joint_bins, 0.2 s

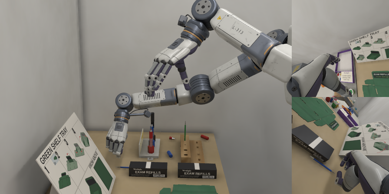R joints 41 38 -9 36 72 -75 -95, 602 -490 51, 10 -6 -99, 51 86 0, 7, tips 18 31 107, 18 63 108, 6 43 74, -10 40 66, -22 39 59. L joints 91 12 -66 83 53 -98 61, 625 -8 452, 0 0 -100, -100 0 0, 96, tips 15 12 123, 21 -106 124, 4 -106 125, -13 -107 122, -28 -104 102. Torso joints 851. Base. Camera 1090 915 718, -38 -88 -27, -92 40 0

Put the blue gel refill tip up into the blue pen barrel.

121 126 130 128 129 133 124 18 128 128 128 128 128 128 128 128 128 128 128 128 128 128 128 128 128 128 128 128 128 128 255 128 128 128 128 128 128 128 128 128 128 128 128 128 128 128 128 128 128 128
